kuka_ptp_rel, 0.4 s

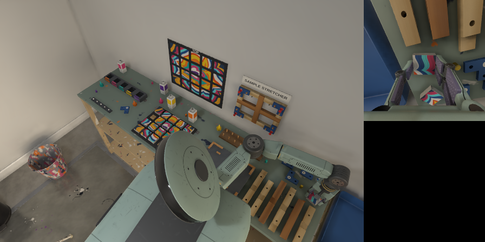R joints 9 100 89 82 80 92 111, 600 -450 23, 0 0 -100, 38 93 0, 49. Torso joints 607. Base. Camera -84 -145 1162, 52 36 -77, 53 -85 -4

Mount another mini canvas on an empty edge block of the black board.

PTP_REL {A1 -1.26, A2 2.86, A3 -2.49, A4 0.14, A5 -2.52, A6 2.72, A7 -0.77}
GRIP(41.6)
